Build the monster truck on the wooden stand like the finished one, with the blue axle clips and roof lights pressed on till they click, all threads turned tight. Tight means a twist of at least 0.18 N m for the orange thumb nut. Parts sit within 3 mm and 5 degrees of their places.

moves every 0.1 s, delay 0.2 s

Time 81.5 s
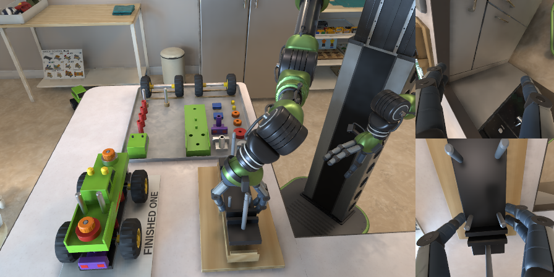C539 R519644368501600500600499506066t500459645i512541647m488541647e564593451 L605667425434572477568569524126t500575645i512426647m488426647e711627462

hold
R499503501503500500500
R499507500504500500500
R499508500504499500500
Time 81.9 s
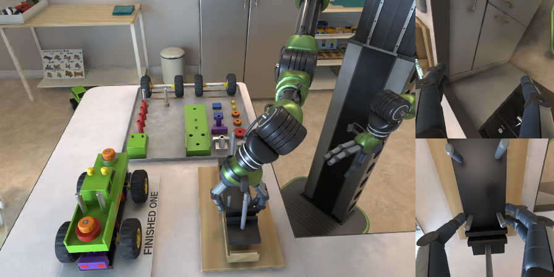C539 R518644369501600500600499506066t500459645i512541647m488541647e564594452 L605667425434572477568569524126t500575645i512426647m488426647e711627462

R499508501
R500507502
R500507502
hold
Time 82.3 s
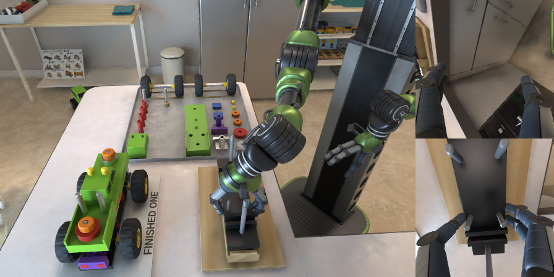C539 R518648368501600504600499507066t500459645i512541647m488541647e563589449 L605667425434572477568569524126t500575645i512426647m488426647e711627462

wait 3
Rt500516498i500486498m500486498
R501498502t500501500i500500501m500500501
Rt500499500i500501500m500501500
Rt500498500i500502500m500502500
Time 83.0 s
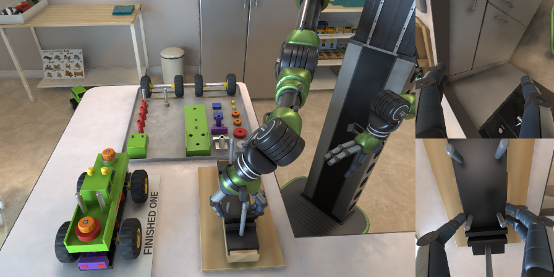C539 R518649368501600504600499507068t500457645i512543647m488543647e563589449 L605667425434572477568569524126t500575645i512426647m488426647e711627462

Rt500497500i500503500m500503500
Rt500495500i500504500m500504500
hold
R500499502i500501500
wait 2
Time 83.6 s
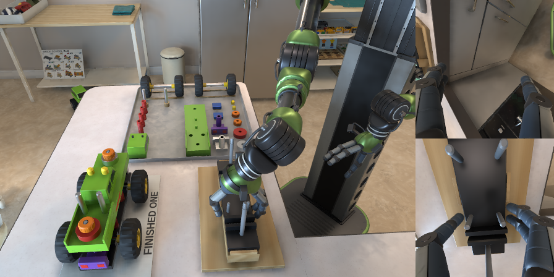C539 R518649368501600504600499507078t500452645i512547647m488547647e563589449 L605667425434572477568569524126t500575645i512426647m488426647e711627462

R500498502 L500498501
R500494502e500493499 L500494501e499495501
R501488502e500487499 L500489501e499489501
R501481502e500480499 L500482502e499482501
R501475502e500476499 L501476502e499478501
R500470502e500474500 L501470502e499476501
